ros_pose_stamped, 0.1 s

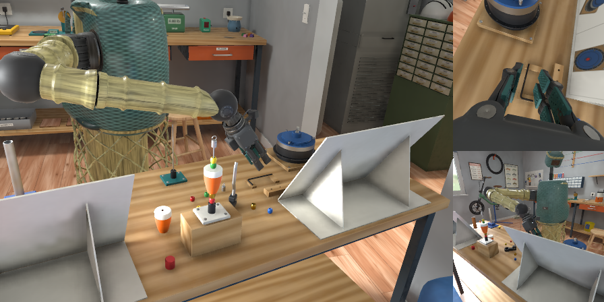R 720 135 79, 9 57 -81, 99 -15 0, 33. Camera 1502 -578 613, -72 54 -44, 58 81 5
pose: {position: {x: 0.7199, y: 0.1349, z: 0.0785}, orientation: {x: -0.722, y: -0.622, z: -0.232, w: 0.197}}
gripper: {position: 0.0329}

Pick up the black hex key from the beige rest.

pose: {position: {x: 0.7201, y: 0.1342, z: 0.0707}, orientation: {x: -0.722, y: -0.622, z: -0.232, w: 0.196}}
